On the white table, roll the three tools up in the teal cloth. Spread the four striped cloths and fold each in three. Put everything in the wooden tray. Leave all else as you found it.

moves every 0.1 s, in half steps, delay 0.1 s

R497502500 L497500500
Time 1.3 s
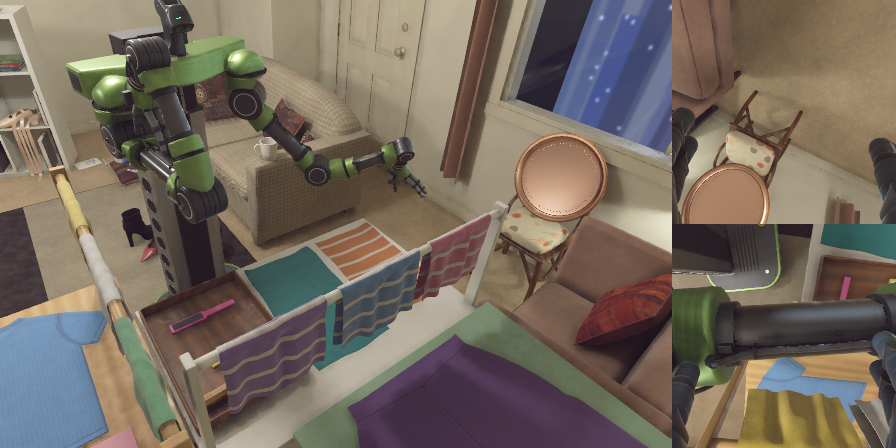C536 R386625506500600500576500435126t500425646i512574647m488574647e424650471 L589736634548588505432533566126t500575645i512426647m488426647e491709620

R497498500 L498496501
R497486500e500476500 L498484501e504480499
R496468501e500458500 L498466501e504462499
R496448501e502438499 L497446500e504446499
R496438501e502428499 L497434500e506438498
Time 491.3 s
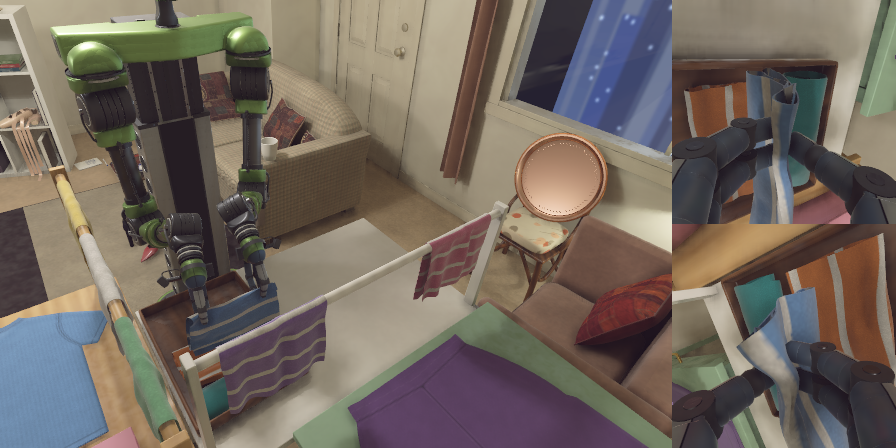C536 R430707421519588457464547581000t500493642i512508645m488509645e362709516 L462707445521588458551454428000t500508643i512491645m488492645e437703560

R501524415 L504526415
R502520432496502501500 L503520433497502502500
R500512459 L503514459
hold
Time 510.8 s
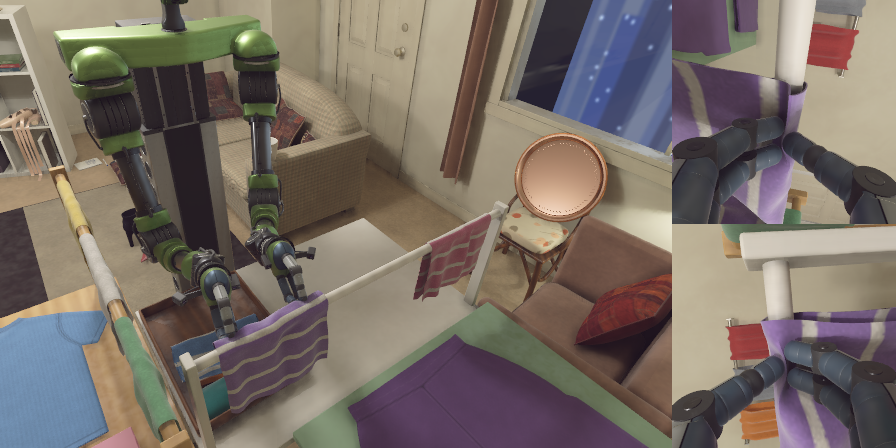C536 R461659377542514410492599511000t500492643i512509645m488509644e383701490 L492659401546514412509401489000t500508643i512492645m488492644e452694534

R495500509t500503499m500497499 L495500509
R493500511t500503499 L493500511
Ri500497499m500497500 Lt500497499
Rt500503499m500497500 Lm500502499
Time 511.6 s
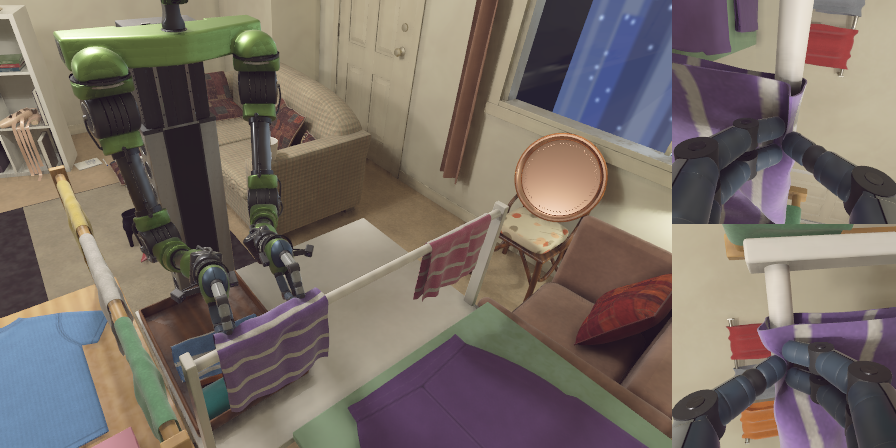C536 R460659378542514410492599511000t500493643i512507645m488508645e382702491 L491659402546514412509401489000t500507643i512492645m488492645e451694535

L500500503
Rt500504498
Ri500496498
Rt500505498
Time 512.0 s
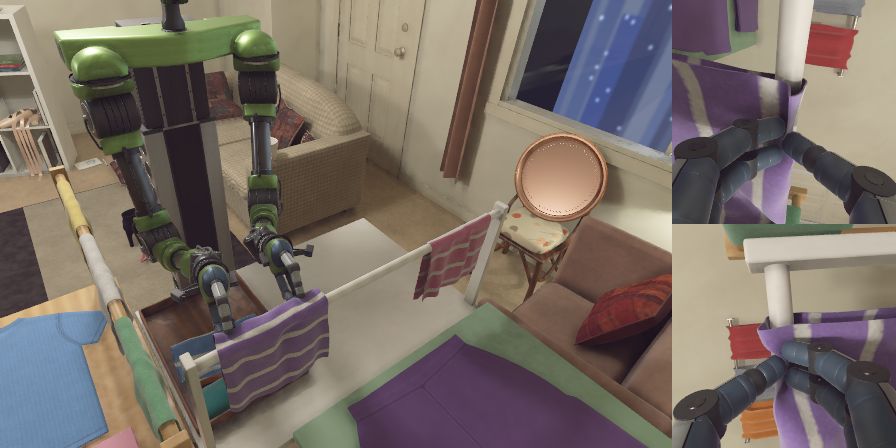C536 R460659378542514410492599511000t500493644i512507645m488507646e382702491 L491659402546514412509401489000t500507643i512492645m488492645e451694535

Rt500508496i500493497m500493497 L500500503t500494497i500505498m500505498
R497498505501500502500t500514493i500488495m500488495 L498498507t500488494i500510496m500510496
R493496511504500502500t500516492i500486494m500487494 L493494513501500502500t500486493i500512495m500512495
R488490520506500501500 L488492520505500503500
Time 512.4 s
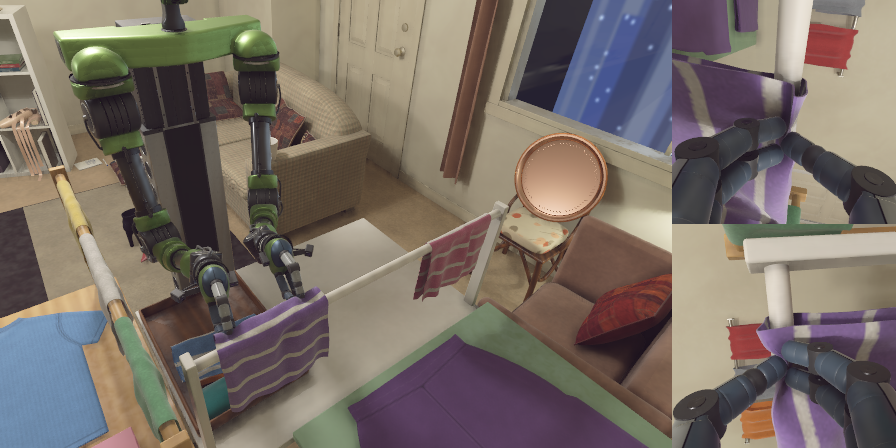C536 R460659378542514410492599512000t500494643i512507645m488507645e382702491 L491659402546514412509401489000t500506642i512493644m488494644e451695536

R484488528508500501500t500516492m500487494 L484488528507500505500t500487493
R482486535508500501500 L482484535508498507500i500511495
R480486539510500503500 L480484539508498507500
R478484543512502503500 L478482543509500508500
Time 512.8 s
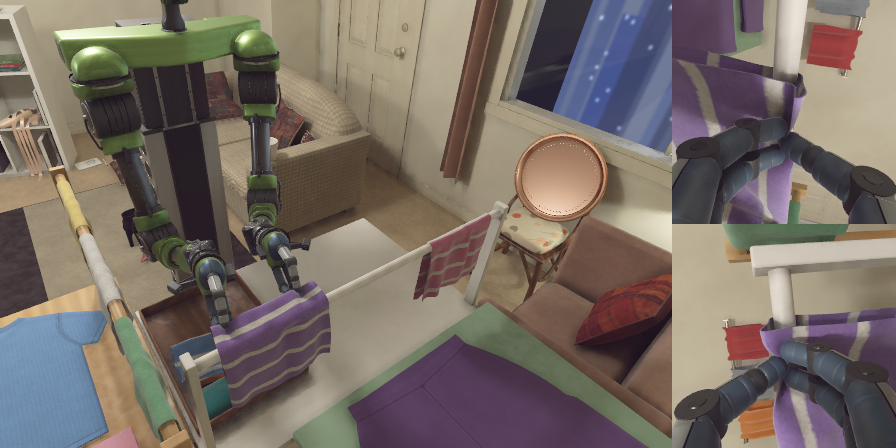C536 R457657382542518411491598516000t500494643i512506645m488507645e380703493 L489657406546518413512402485000t500506642i512494644m488494644e450696538

R479484547515502503500 L476482547512500508500
R478482553517502505500 L475480553513500510500
R478482559517502505500 L475482558515500509500
R479484563517502505500 L476484560515500509500
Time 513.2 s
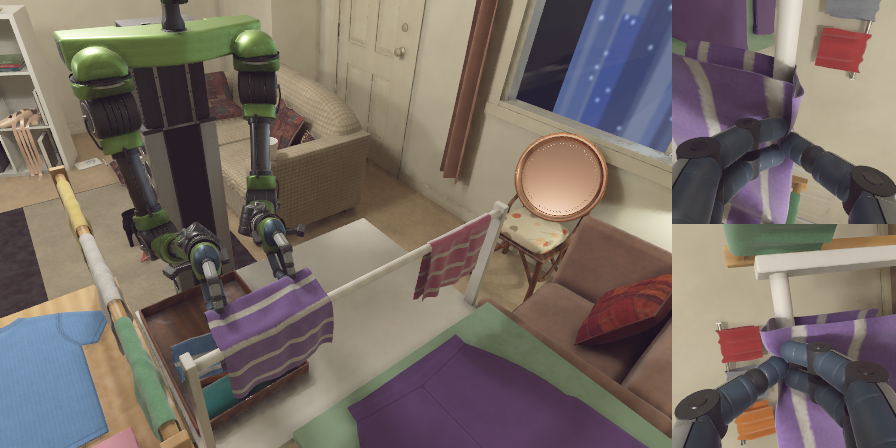C536 R453654389540526412490597524000t500494643i512506645m488507645e379705496 L485654414545526414517404479000t500506642i512494644m488494644e448699542

R478486566517500505500 L476486563513500510500
R479490567517500505500 L477490564514500512500
R481494569517498505500 L478496566514498512500
R480500572518498504500 L480500572516496510500
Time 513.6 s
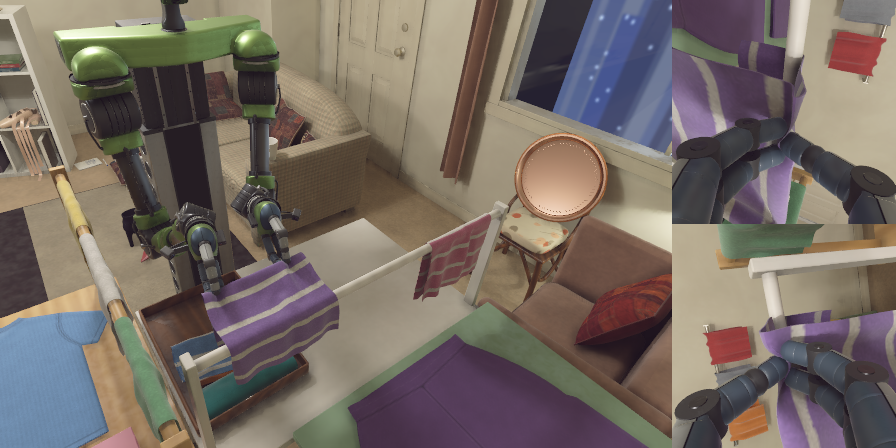C536 R450652400539535415487594532000t500494643i512506645m488507645e378706500 L481651424543535417522406472000t500506642i512494644m488494644e447701545

R483504575518496504500 L484506576516492510500
R487508577520494502500 L488508578513492510500
R497510574518494501500 L494512573513490510500
R509514562517494502500 L506514562512490508500
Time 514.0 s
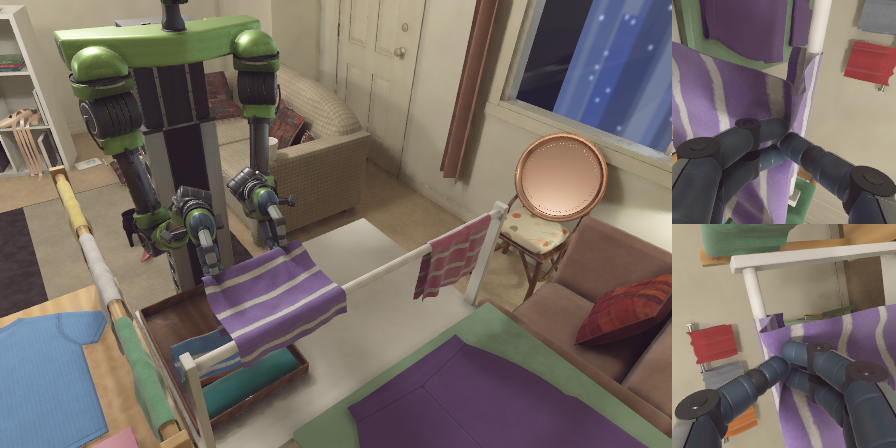C536 R447652411541544420485590541000t500495643i512506645m488507645e376707503 L479652435543544421528410466000t500506642i512494644m488494644e445703550

R521518549514494502500 L520518551512490508500
R531526539511492501500 L534524539509492505500
R539532533508492501500 L542532533507492505500
R546542530507490502500 L546542530505492503500
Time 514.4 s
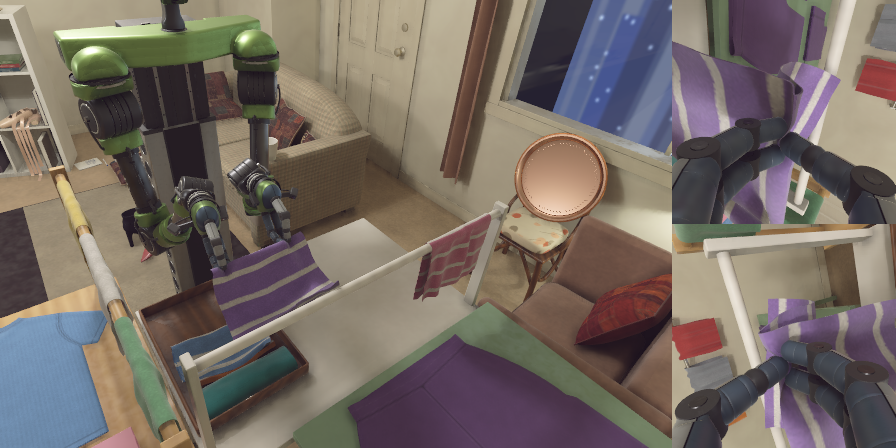C536 R450655419543550425483586547000t500495643i512506645m488507645e376707505 L482655443545550426534414462000t500506642i512494644m488494644e446704553

R552548527505490503500 L552550527505492503500
R561558523504490502500 L559556522504492502500
R565560517506492501500 L565560517504492502500
R560556511 L560554511504494502500
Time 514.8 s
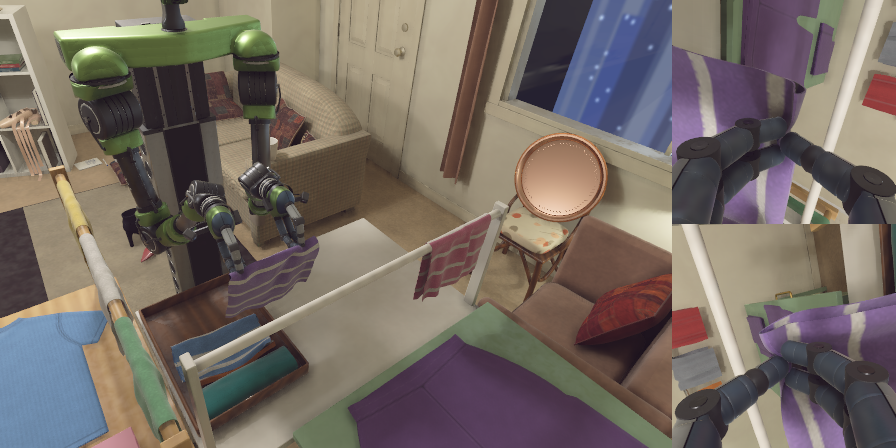C536 R459663423546553429479585549000t500495643i512506645m488507645e376708508 L490663447547553430537416461000t500506642i512494644m488494644e448706559

R548544505503494500500 L549546507
R529526505 L530528502501496502500
L512514503500498500500
R502504503
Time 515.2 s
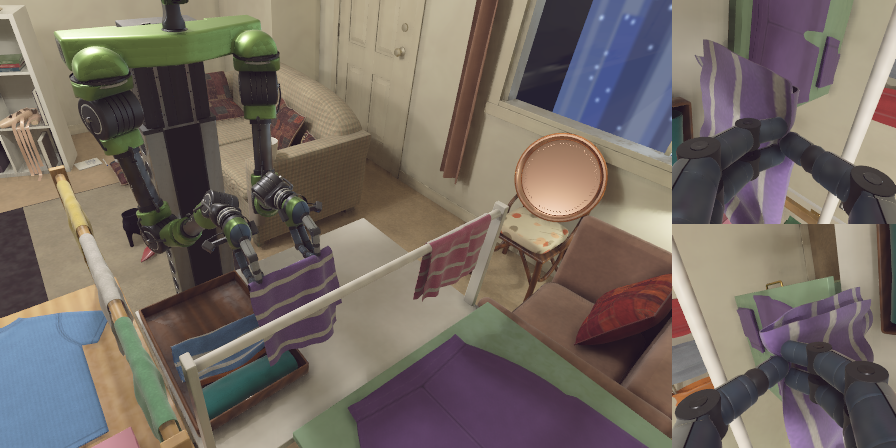C536 R467670424548554431477584550000t500495643i512506645m488507645e377708508 L498670448548555432539417461000t500506642i512494644m488494644e449707561

hold
hold
hold
hold
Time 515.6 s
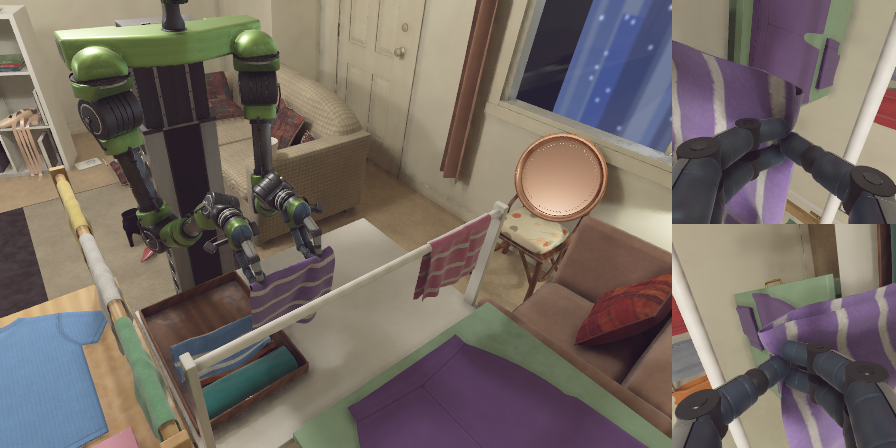C536 R467670424548554431477584550000t500495643i512506645m488507645e377708508 L498670448549554432539416461000t500506642i512494644m488494644e449707561

hold
hold
hold
hold
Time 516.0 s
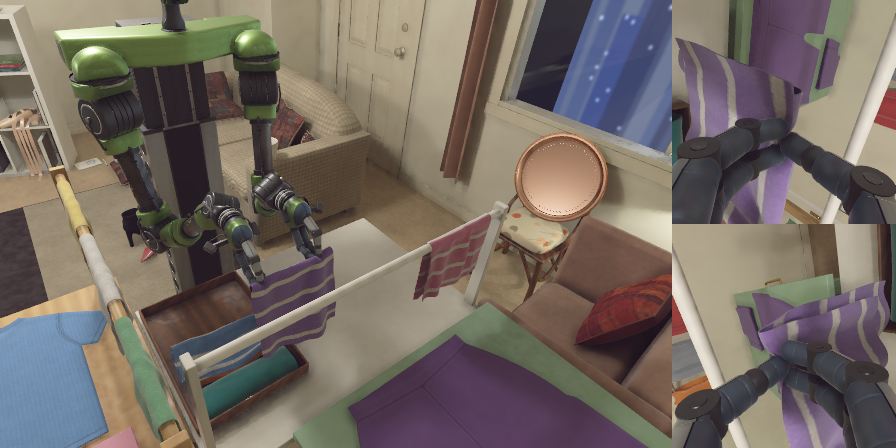C536 R467670424548554431477584550000t500495643i512506645m488507645e377708508 L498670448549554432539416461000t500506642i512494644m488494644e449707561

hold
hold
hold
hold
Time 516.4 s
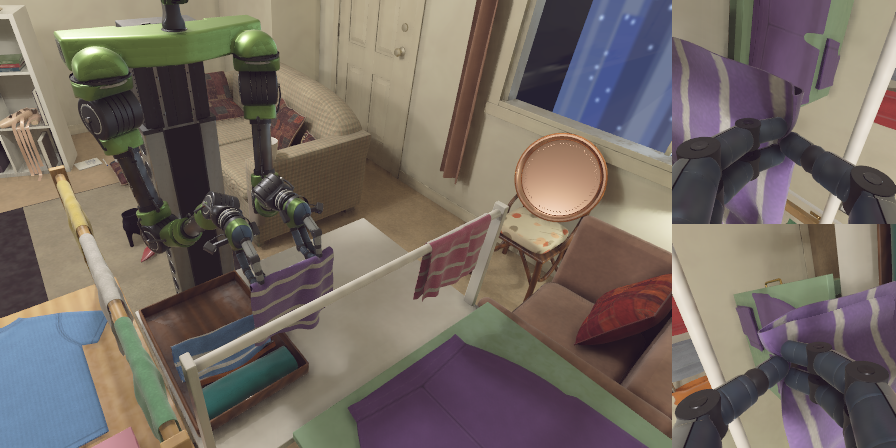C536 R467670424548554431477584550000t500495643i512506645m488507645e377708508 L498670448549554432539416461000t500506642i512494644m488494644e449707561

hold
hold
hold
hold
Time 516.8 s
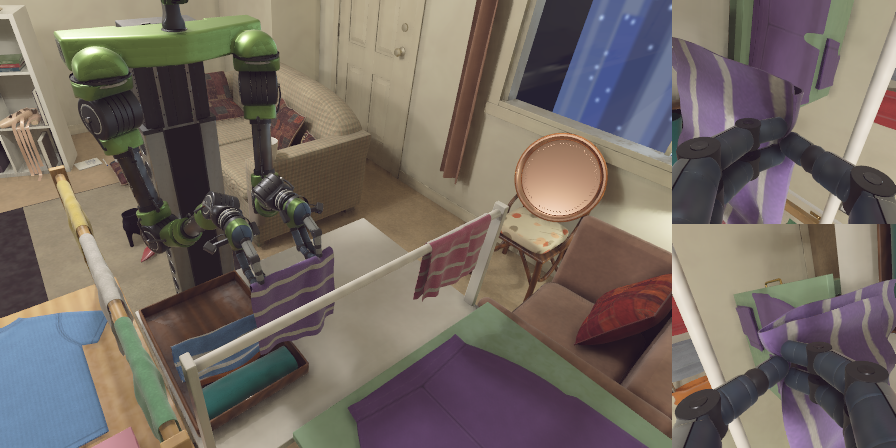C536 R467670424548554431477584550000t500495643i512506645m488507645e377708508 L498670448549554432539416461000t500506642i512494644m488494644e449707561

hold
hold
hold
hold
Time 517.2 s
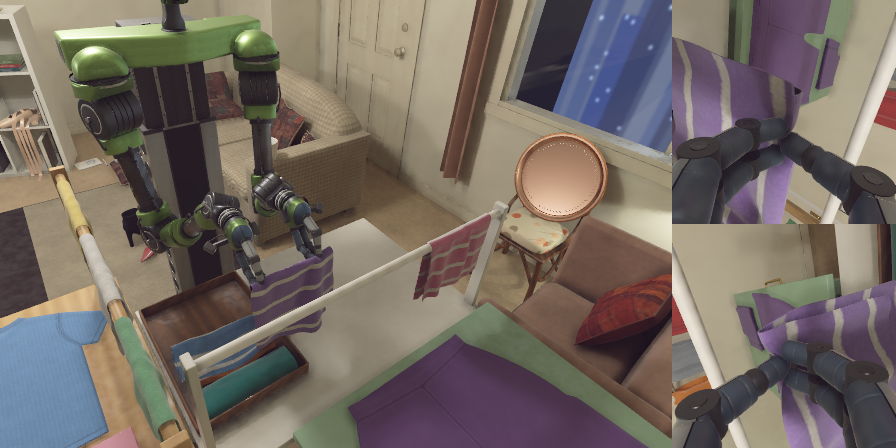C536 R467670424548554431477584550000t500495643i512506645m488507645e377708508 L498670448549554432539416461000t500506642i512494644m488494644e449707561

hold
hold
hold
hold
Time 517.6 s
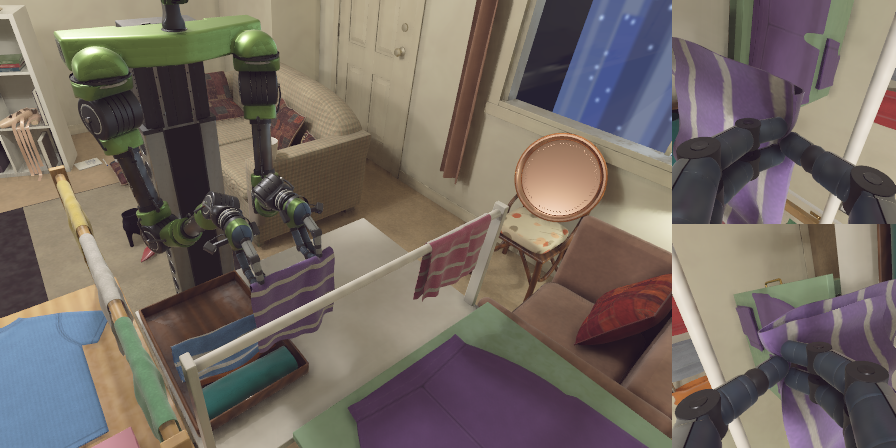C536 R467670424548554431477584550000t500495643i512506645m488507645e377708508 L498670448549554432539416461000t500506642i512494644m488494644e449707561

hold
hold
hold
hold
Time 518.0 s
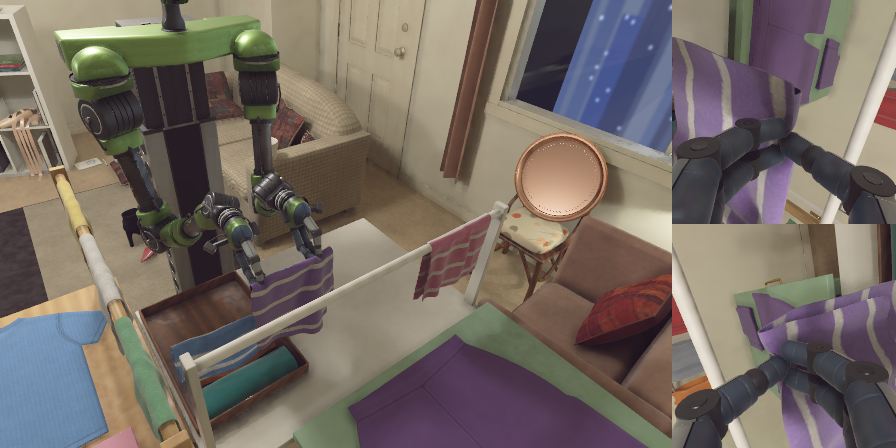C536 R467670424548554431477584550000t500495643i512506645m488507645e377708508 L498670448549554432539416461000t500506642i512494644m488494644e449707561

hold
hold
hold
hold
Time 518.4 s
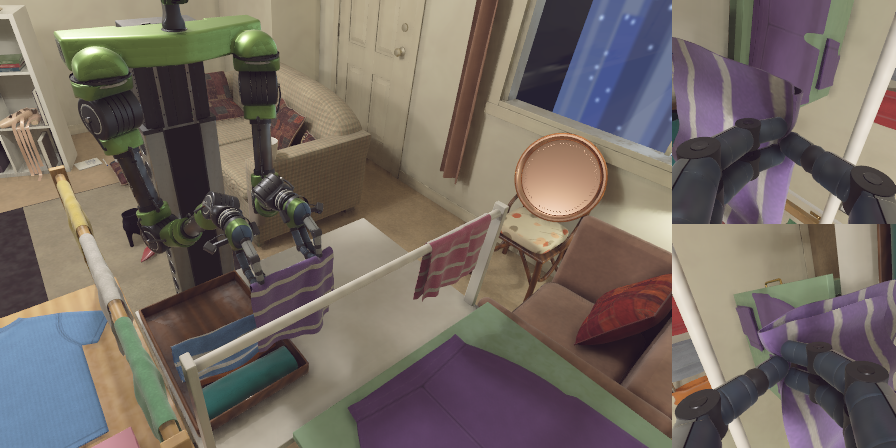C536 R467670424548554431477584550000t500495643i512506645m488507645e377708508 L498670448549554432539416461000t500506642i512494644m488494644e449707561

hold
hold
hold
hold
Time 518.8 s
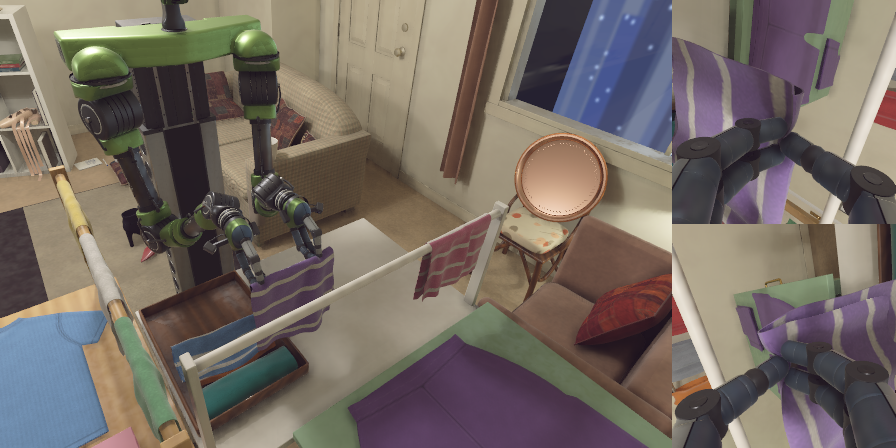C536 R467670424548554431477584550000t500495643i512506645m488507645e377708508 L498670448549554432539416461000t500506642i512494644m488494644e449707561

B500505500
B500517500
B500532500
R509500508 B500547500
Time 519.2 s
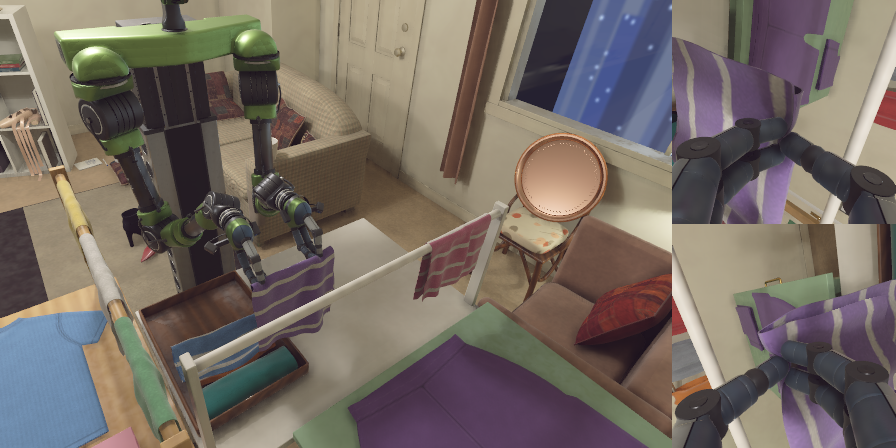C536 R468670426549554431478584550000t500495643i512506645m488507645e382708512 L500670450549554432538416461000t500506642i512494644m488494644e454707565

B500556499
B500560499
B500556500
B500548500
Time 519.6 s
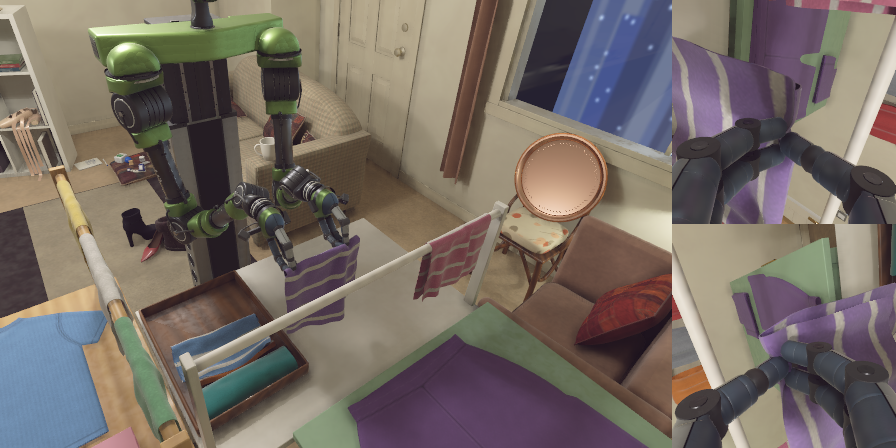C536 R490670441548554431477584550000t500495643i512506645m488507645e401708526 L521670465548555432539417461000t500506642i512494644m488494644e473707579

B500533499
B500517499
hold
hold
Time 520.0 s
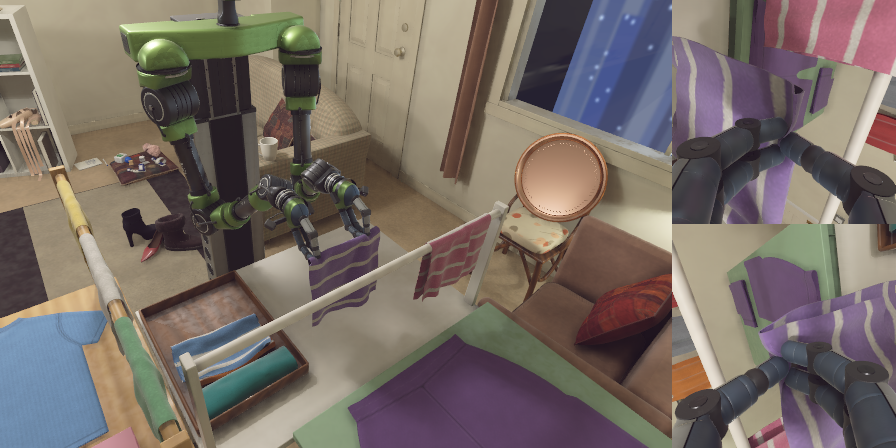C536 R498670448548554431477584550000t500495643i512506645m488507645e408708532 L529670472548554431539416461000t500506642i512494644m488494644e480707585

hold
hold
hold
hold
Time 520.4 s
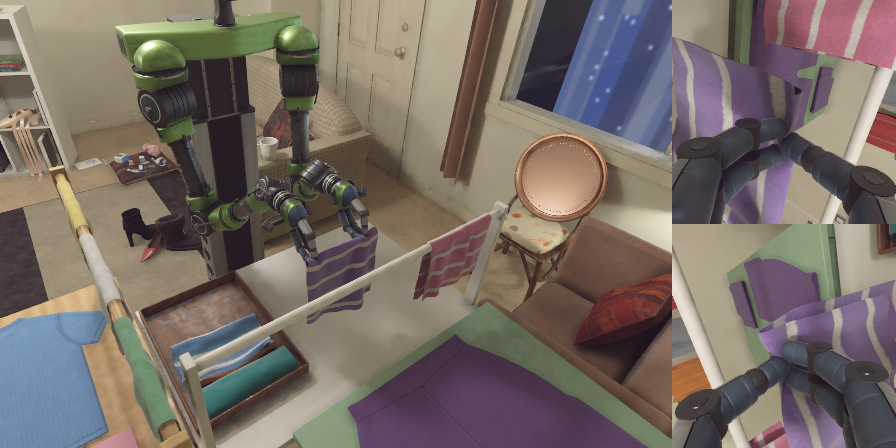C536 R497670447548554431477584550000t500495643i512506645m488507645e407708531 L528670471548554432539416461000t500506642i512494644m488494644e480707585

hold
hold
hold
hold
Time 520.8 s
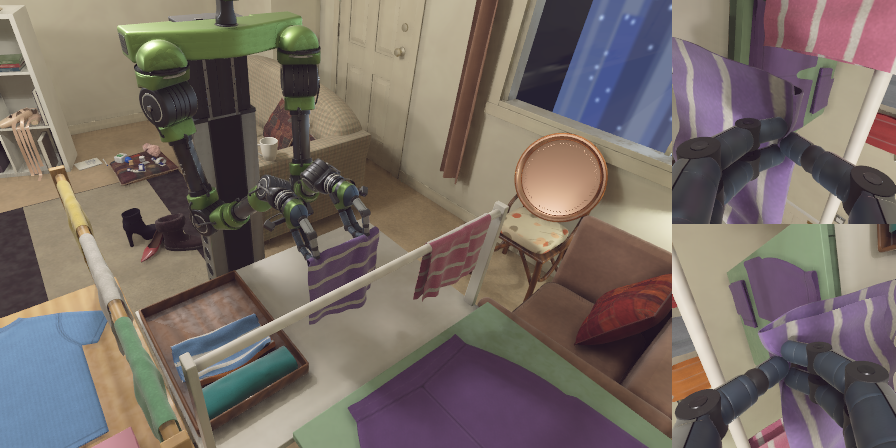C536 R497670447548554431477584550000t500495643i512506645m488507645e408708531 L529670471548554432539416461000t500506642i512494644m488494644e480707585

R510508497 L511508494
R523516487500498500500 L523516487502500499500
R540528476501496502500 L539528475
R549536466 L551536467503498498500
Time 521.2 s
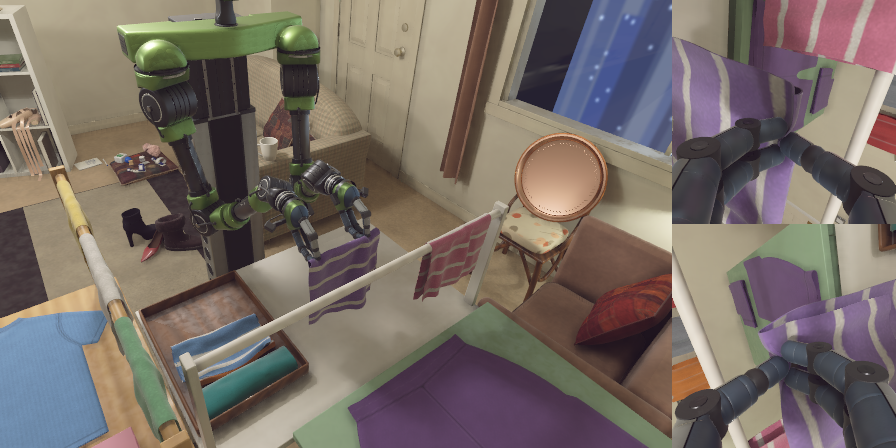C536 R499671446548554431477584550000t500495643i512506645m488507645e409707530 L531671470549555432538417461000t500506642i512494644m488494644e481707584

R554544462501494502500 L554544462
R554546462501494502500 L554546462504498499500
R547546466501494502500 L548546464504498499500
R544544468501494502500 L542546466
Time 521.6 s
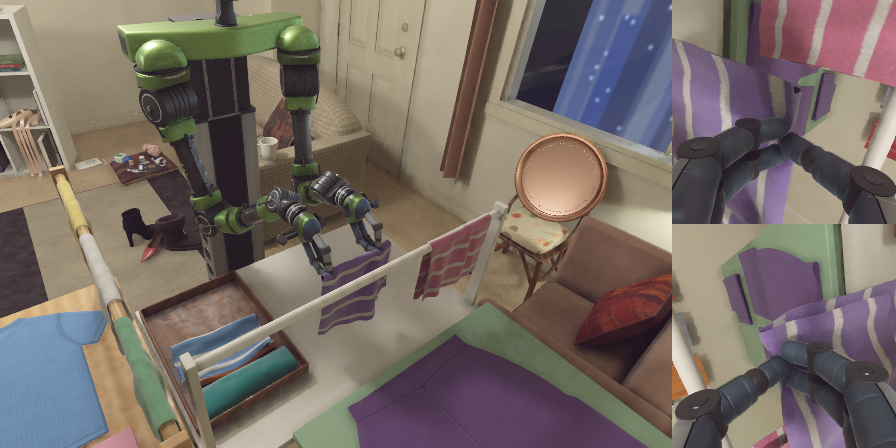C536 R508678440550556433474583550000t500495643i512506645m488507645e413705527 L539678464550556433538417459000t500506642i512494644m488494644e483705580

R538546470500496503500 L536548469503500498500
R535548470 L533548471
R527548473500498503500 L527546473503502500500
R522548480 L522546480503502500500
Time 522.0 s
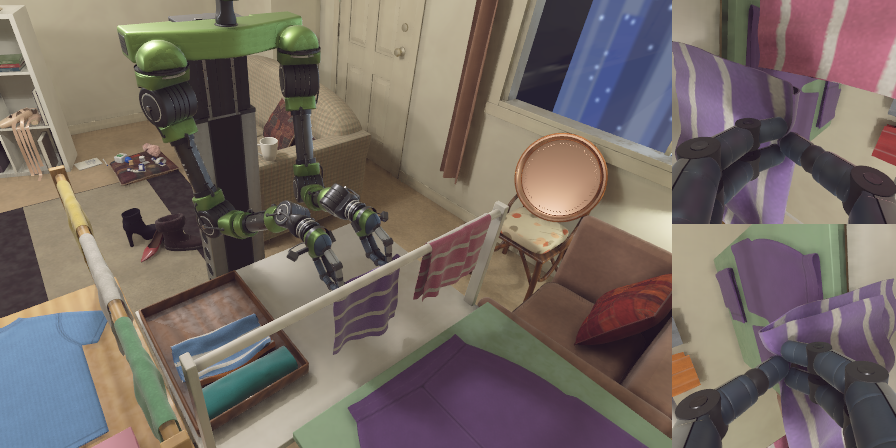C536 R514685435550556434472582549000t500495643i512506646m488507645e416704525 L546685459550556434538418458000t500506642i512494644m488494644e485704578

R509544493502498503500 L511546491
R498542504 L498544504503500500500
R488542517 L486542518
R480542526501500502500 L478542527503500500500
